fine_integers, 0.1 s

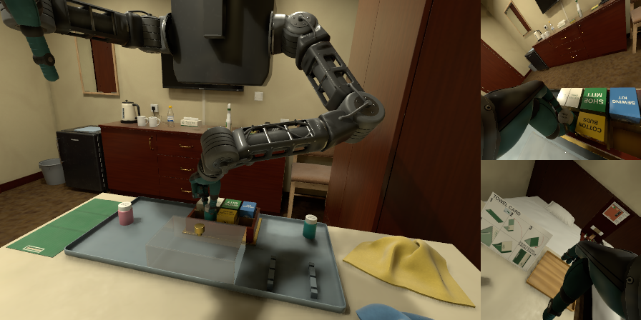R 629 -92 1212, 0 0 -100, 100 0 0, 96, tips 15 -12 123, 21 106 124, 4 106 125, -13 107 122. L 302 48 884, -3 1 -100, 75 67 -2, 12, tips 16 -29 124, 15 -67 125, 6 -45 63, -10 -43 56. Camera 862 239 1204, -94 -18 -30, -20 98 4
62926,-9190,121239,-22204,-22219,-3,9600,1493,-1202,12307,2112,10563,12425,394,10632,12533,-1255,10667,12163,30232,4848,88409,-12710,-28362,66,1163,1582,-2949,12409,1537,-6706,12532,628,-4519,6253,-982,-4264,5561

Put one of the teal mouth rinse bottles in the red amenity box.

62920,-9202,121238,-22204,-22219,-1,9600,1492,-1200,12307,2113,10562,12425,393,10631,12533,-1256,10665,12164,30235,4838,87823,-12707,-28367,60,0,1774,-4635,11904,1771,-5125,11998,630,-4445,6315,-979,-4208,5613
